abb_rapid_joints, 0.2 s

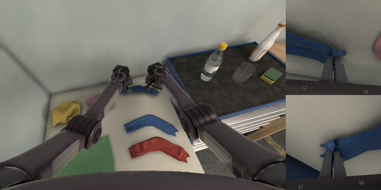R joints 48 -9 -19 29 -6 -71 56, 662 -81 835, 12 -8 -99, 51 86 0, 3. L joints 40 -6 -17 40 10 -69 32, 674 130 835, 23 10 -97, -41 91 0, 3. Torso joints 831. Base. Head 0 54. Camera 133 0 1531, 58 0 -82, 0 -100 0
T_ROB_R: MoveAbsJ [47.6,-8.7,-19.2,29.4,-5.6,-71.4,56.0], vmax, fine, tool0;
T_ROB_R: g_MoveTo 3.0;
T_ROB_L: MoveAbsJ [40.3,-6.0,-16.7,40.4,10.0,-68.9,31.7], vmax, fine, tool0;
T_ROB_L: g_MoveTo 3.4;
Set_torso [830.7];
Set_base [0.0,0.0,0.0];
Set_head [-0.1,54.4];

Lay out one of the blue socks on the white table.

T_ROB_R: MoveAbsJ [42.9,-7.1,-18.8,42.1,-7.1,-79.4,56.8], vmax, fine, tool0;
T_ROB_R: g_MoveTo 0.0;
T_ROB_L: MoveAbsJ [37.3,-4.9,-18.0,49.9,11.4,-75.4,30.7], vmax, fine, tool0;
T_ROB_L: g_MoveTo 0.0;
Set_base [-0.1,-0.2,0.0];
